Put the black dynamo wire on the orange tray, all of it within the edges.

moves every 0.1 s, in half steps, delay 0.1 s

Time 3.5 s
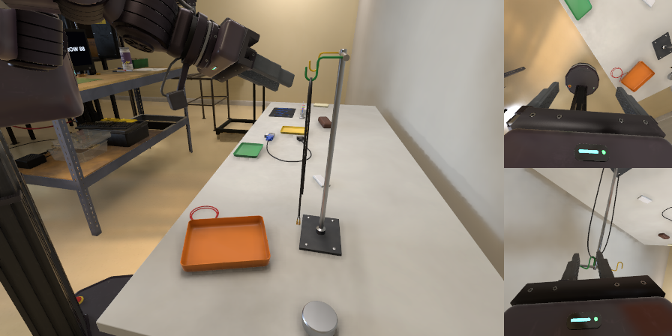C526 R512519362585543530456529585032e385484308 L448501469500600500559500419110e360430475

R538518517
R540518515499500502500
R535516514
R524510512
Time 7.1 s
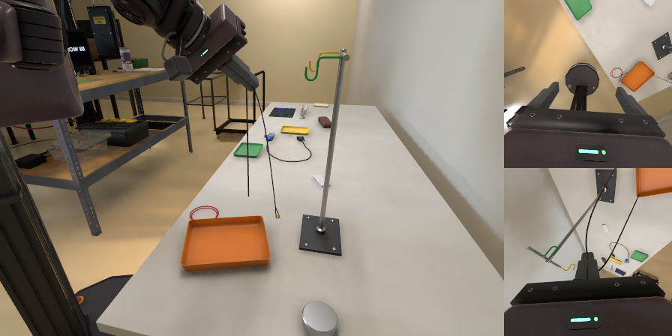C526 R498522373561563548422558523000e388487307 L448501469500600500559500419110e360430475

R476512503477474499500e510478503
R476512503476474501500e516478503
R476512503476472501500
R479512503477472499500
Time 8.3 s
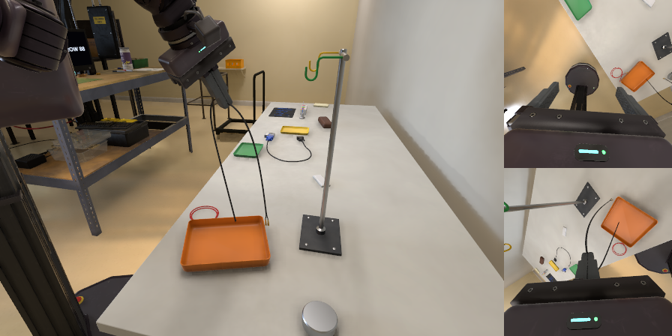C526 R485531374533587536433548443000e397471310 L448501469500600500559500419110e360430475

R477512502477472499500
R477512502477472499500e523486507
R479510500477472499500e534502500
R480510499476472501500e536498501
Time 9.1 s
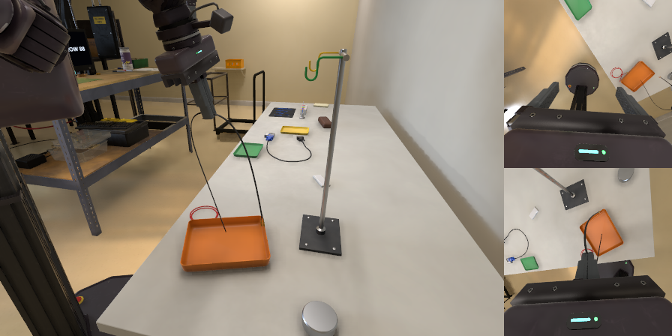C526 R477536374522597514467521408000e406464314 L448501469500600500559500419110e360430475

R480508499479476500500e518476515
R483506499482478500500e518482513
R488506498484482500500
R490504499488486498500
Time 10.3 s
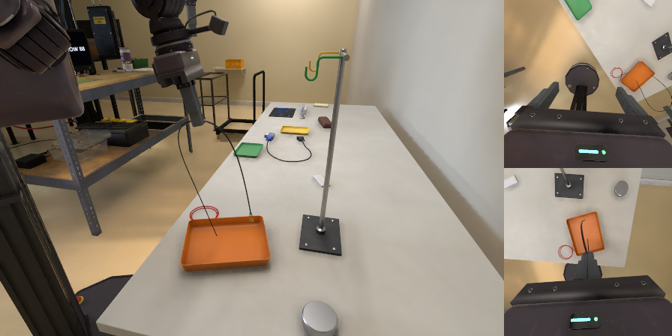C526 R472540374521598498492500400000e411459318 L448501469500600500559500419110e360430475

hold
hold
hold
R497498500
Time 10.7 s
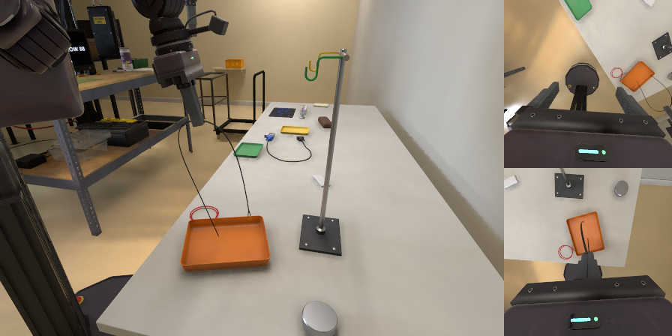C526 R472540374521598498492500400000e411459318 L448501469500600500559500419110e360430475

hold
hold
hold
hold
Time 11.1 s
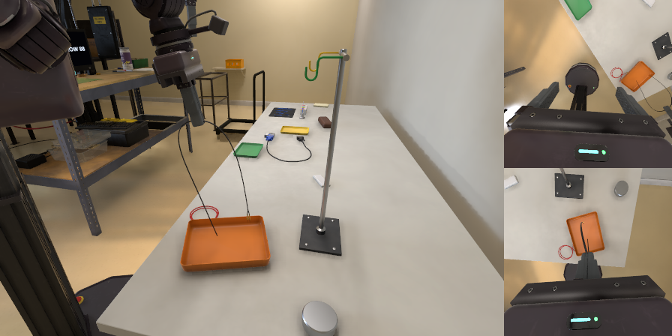C526 R472539374521598498492500400000e411459318 L448501469500600500559500419110e360430475

hold
hold
hold
hold
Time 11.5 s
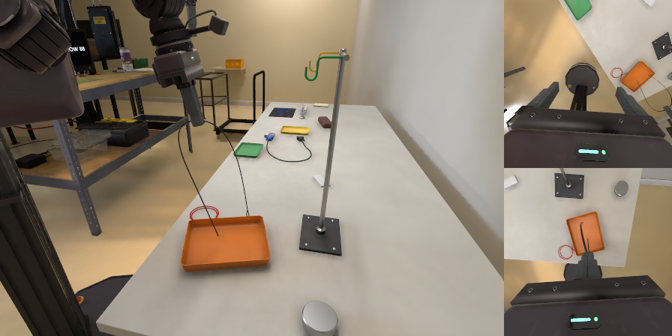C526 R472540374521598498492500400000e411459318 L448501469500600500559500419110e360430475

hold
hold
hold
hold
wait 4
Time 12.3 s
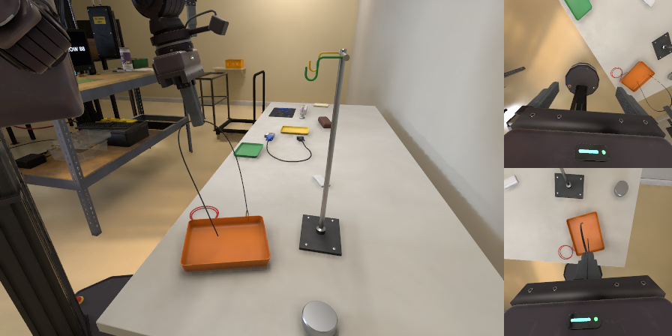C526 R472539374521598498492500400000e411459318 L448501469500600500559500419110e360430475

hold
hold
hold
hold
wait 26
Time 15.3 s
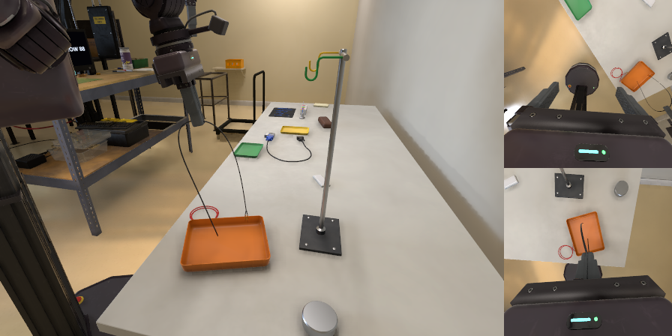C526 R472540374521598498492500400000e411459318 L448501469500600500559500419110e360430475

hold
hold
hold
hold
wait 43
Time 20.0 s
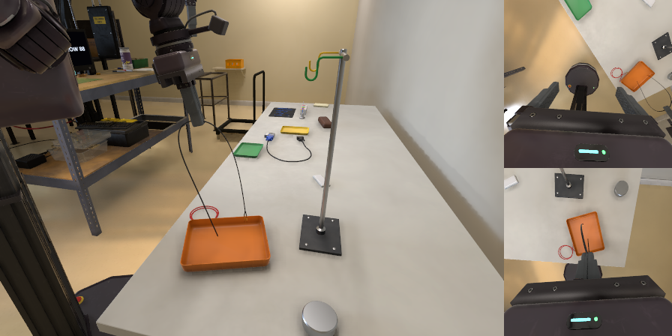C526 R472540374521598498492500400000e411459318 L448501469500600500559500419110e360430475

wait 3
R497506497
R499514492
R500530484
R501544474503502500500
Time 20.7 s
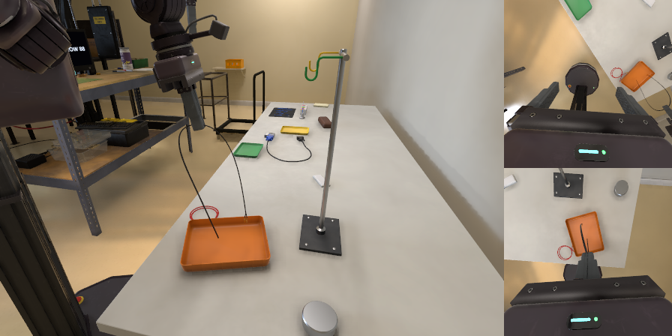C526 R472542372521598498492500400000e411459318 L448501469500600500559500419110e360430475

R500556469
R500562466504504498500
R499566467507506498500
R499564470508506499500
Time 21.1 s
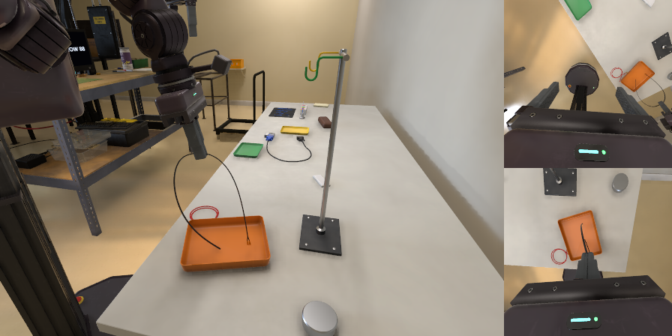C526 R473557365521598501489504401000e408462316 L448501469500600500559500419110e360430475

R497562482510502498500
R493562496511496499500
R484558516511488499500
R480556533514482499500
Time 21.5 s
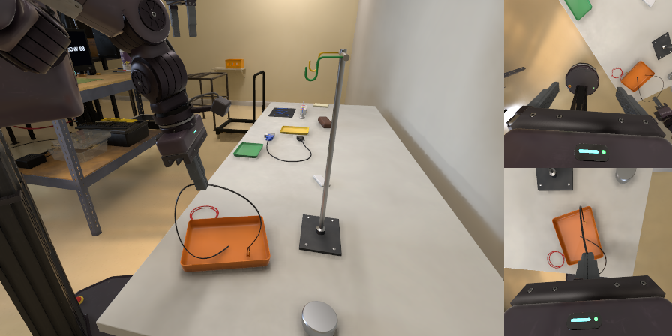C526 R473570363521597509490511401000e408464314 L448501469500600500559500419110e360430475

R478554547514474499500
R476552553514470499500
R476550553516470500500
R477548549514468502500
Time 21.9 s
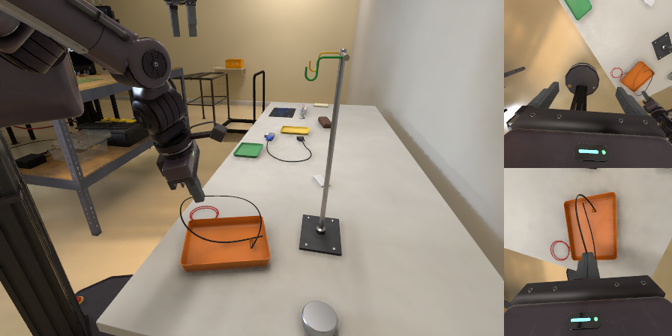C526 R468582373518596523510521403000e414469313 L448501469500600500559500419110e360430475

R480546543513468503500
R483546538513468503500
R487548534513470503500
R490550528510474506500
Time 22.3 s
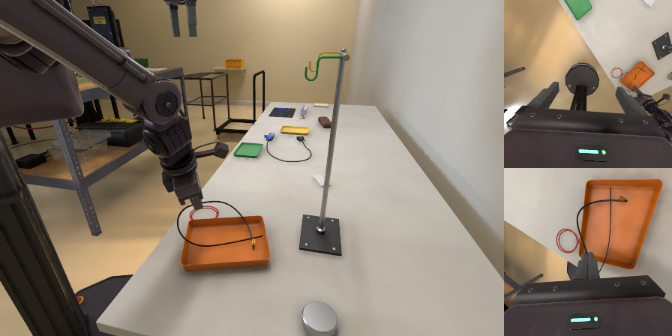C526 R465595383507593537534533412000e426478314 L448501469500600500559500419110e360430475

R496554520508480506500
R501558514505484507500
R504558508505490507500
R505552507503496505500
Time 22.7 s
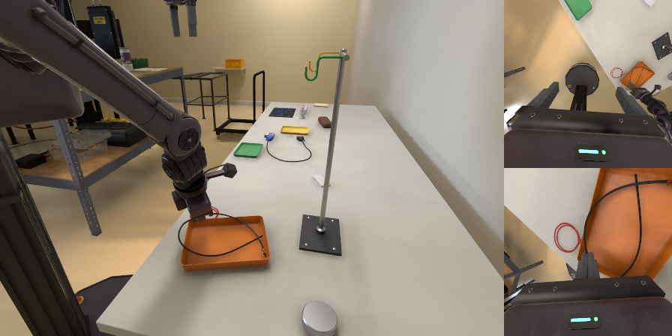C526 R465606386498591541543538418000e434486315 L448501469500600500559500419110e360430475

R509540508503506503500
R514528509504514498500
R519514508502522494500
R522504508502528491500
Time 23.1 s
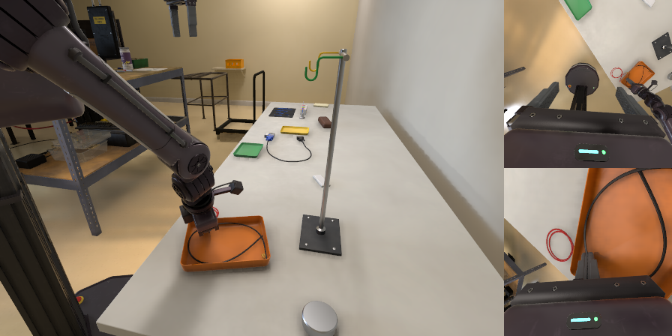C526 R468614388499590544537541417000e439493317 L448501469500600500559500419110e360430475

R516500509504522493500
R512498505502514494500
hold
R499498502500502500500
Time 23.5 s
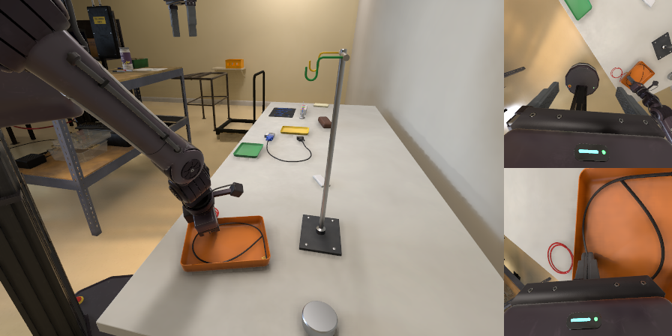C526 R472615389510589545527541413000e439494317 L448501469500600500559500419110e360430475

hold
R497498500
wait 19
R497498500500500500514
R497496500
hold
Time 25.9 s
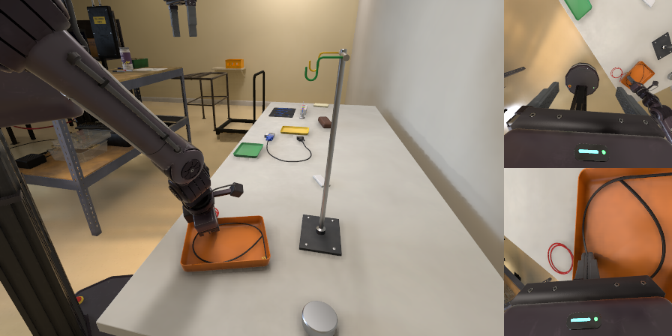C526 R471615389509589545526541413000e439494317 L448501469500600500559500419110e360430475

R500496500
R503496500499504502500
R507498501498508506500
R517498501497510510500
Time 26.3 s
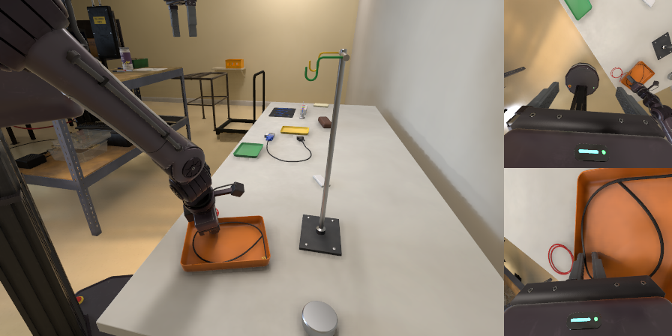C526 R472614389509589544524541412014e439494317 L448501469500600500559500419110e360430475

R524498502497512513500
R529500503497512513500
R530498502498510509500
R530494502498508506500
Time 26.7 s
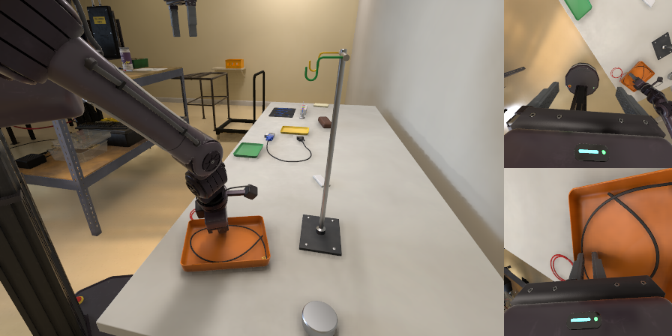C526 R479614389505591542512541410014e442498319 L448501469500600500559500419110e360430475

R527488499497506503500
R516468493493504502500
R510444485487502500524
R499422483483502499500
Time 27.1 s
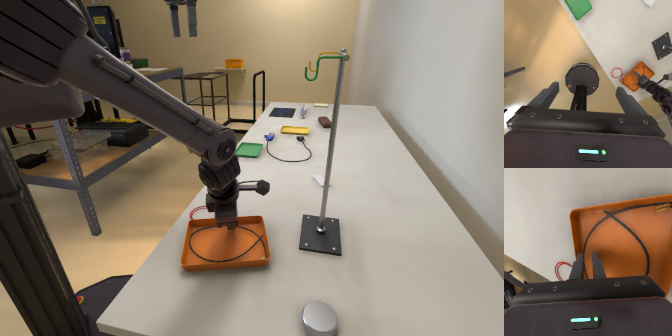C526 R484610388504592538508537408014e442498319 L448501469500600500559500419110e360430475

R490410484480500499540
R485402487477500499540
R483398489477500499540e485492493
R485402490477500499540
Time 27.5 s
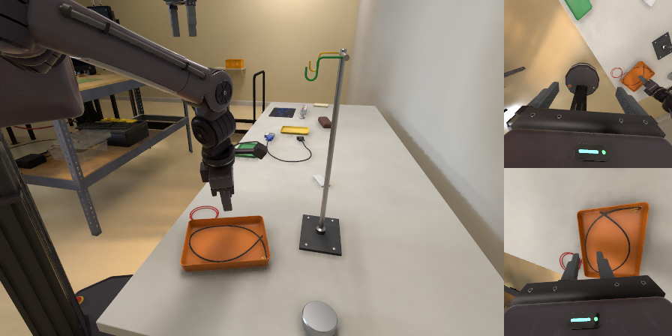C526 R481587385506598521508521403047e436490316 L448500469500600500559500419110e360430475

R485414493480500499540
R487438494484500500540
R491460498490500499534
R494482500
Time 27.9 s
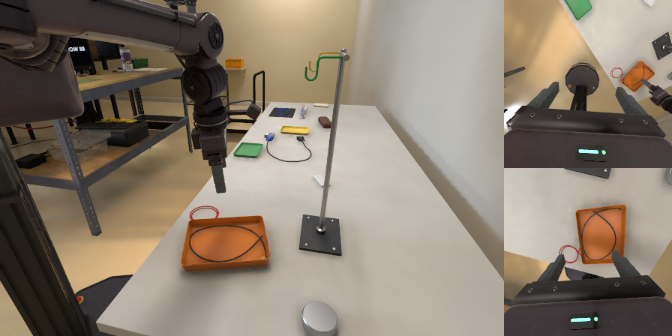C526 R480573383507599511508510401097e435490315 L448501469500600500559500419110e360430475

R496494502
hold
hold
hold
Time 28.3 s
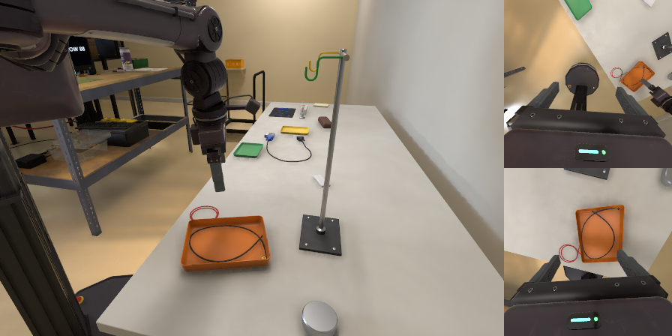C526 R479572383507599510508509401110e436491316 L448501469500600500559500419110e360430475

hold
hold
hold
hold
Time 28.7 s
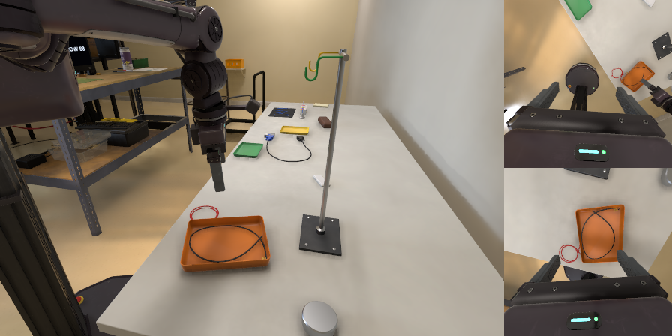C526 R479572383507599510508509401110e436491316 L448501469500600500559500419110e360430475

done
